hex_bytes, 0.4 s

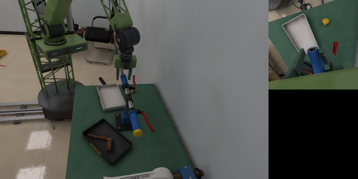R 2 535 748, -1 100 4, 98 0 20, 55. Camera 694, 8 63 77, 99 -12 0

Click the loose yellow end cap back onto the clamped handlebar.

AD08D5A198037C584978D
